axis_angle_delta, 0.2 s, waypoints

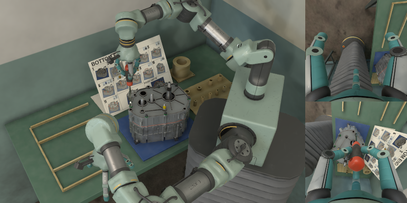R 521 -68 375, 0 0 -100, 57 -82 1, 27, tips 0 -20 146, 19 11 146, -20 12 146. L 409 369 312, 0 0 -100, 98 -19 0, 142, tips 0 82 146, 71 -41 147, -71 -41 147. Base. Camera 53 927 1295, 24 -67 -70, -94 -35 0

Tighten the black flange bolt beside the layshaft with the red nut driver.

right position: 0.0 -0.1 0.1; rotation: 0.00 0.00 -1.00 40.0; gripper: 1.2; thumb: -0.1 0.6 -0.2; index: -1.5 -0.4 -0.6; middle: 1.6 -0.7 -0.7
left position: 0.0 0.0 0.0; thumb: 0.0 0.0 0.0; index: 0.0 0.0 0.0; middle: 0.0 0.0 0.0
base: 0.0 0.0 0.0
